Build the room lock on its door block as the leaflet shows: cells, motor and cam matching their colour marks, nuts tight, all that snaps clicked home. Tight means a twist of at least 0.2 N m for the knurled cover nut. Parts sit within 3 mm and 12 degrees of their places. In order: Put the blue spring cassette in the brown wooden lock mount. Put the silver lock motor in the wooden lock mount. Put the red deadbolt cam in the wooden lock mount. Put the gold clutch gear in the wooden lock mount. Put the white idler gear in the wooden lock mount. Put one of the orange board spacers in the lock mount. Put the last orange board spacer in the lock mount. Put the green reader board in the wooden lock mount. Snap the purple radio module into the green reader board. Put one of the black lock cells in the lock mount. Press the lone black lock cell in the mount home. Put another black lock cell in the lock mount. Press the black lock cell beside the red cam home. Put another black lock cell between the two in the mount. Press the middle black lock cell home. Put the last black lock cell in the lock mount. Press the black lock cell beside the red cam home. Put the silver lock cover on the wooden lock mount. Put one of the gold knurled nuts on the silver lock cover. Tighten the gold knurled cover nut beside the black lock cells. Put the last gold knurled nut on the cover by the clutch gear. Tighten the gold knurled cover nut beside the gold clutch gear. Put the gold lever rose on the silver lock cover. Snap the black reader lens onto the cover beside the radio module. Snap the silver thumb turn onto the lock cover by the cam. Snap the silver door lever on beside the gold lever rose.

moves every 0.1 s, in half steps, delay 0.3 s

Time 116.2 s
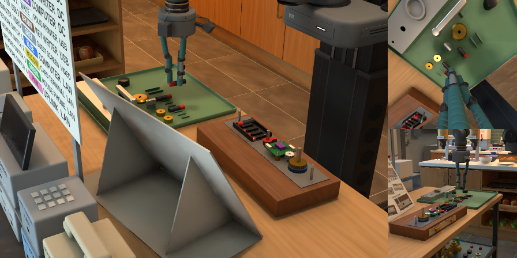C530 R493662610499600499451500587021e523541623

R574498418500502500500
R572500417
R574500418498502499500
R572500420
R572504420
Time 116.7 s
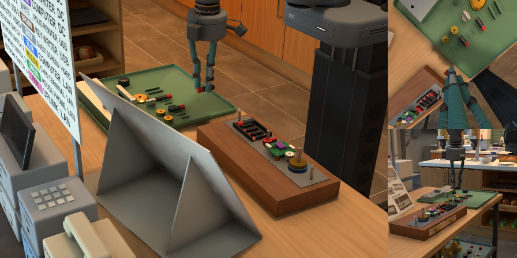C530 R513658589499600500453499588021e540536609

R572508420498502499500
R567514426
R556520436
R540524454
R523526474
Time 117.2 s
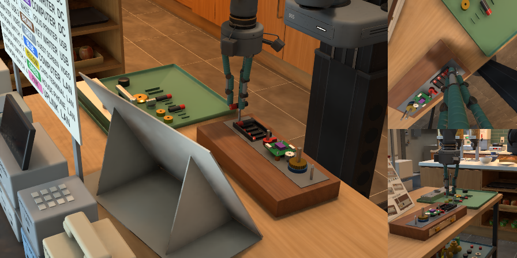C530 R533659567500600500454500589021e554537594

R509522489
R502510497
R500502500500500500500
hold
hold
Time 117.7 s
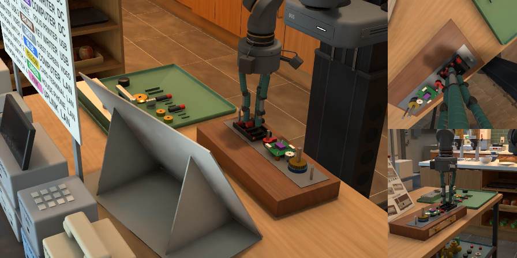C530 R541666558500600500454500589021e559542585

hold
R500508500
R500516500
R500518500
R500512500
hold
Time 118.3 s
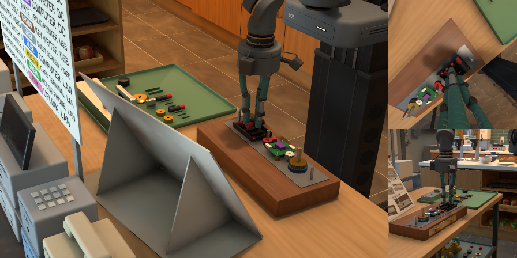C530 R541667558500600500454500589021e558542584

hold
hold
hold
R500500500500502500510
R500500500500502500504
hold
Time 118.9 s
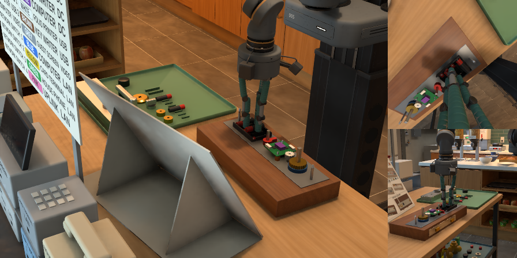C530 R541669558500600500454500589021e558544583

hold
R499494502
R499482502
R495480509
R490490520
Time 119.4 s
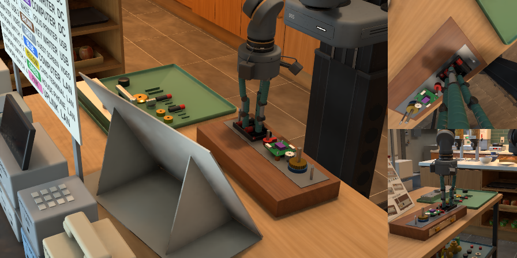C530 R541669558500600500455500589026e558544583

R489506522
R494518510
R499520502
R500518500
R500512500
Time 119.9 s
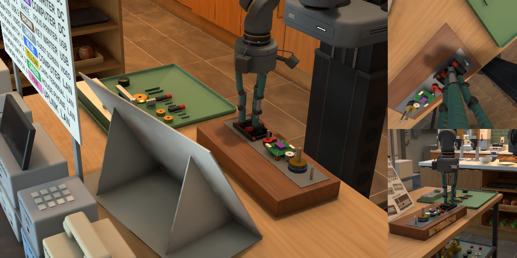C530 R539667562500600500455500589026e557541586

R499500502
R499494502
hold
hold
hold
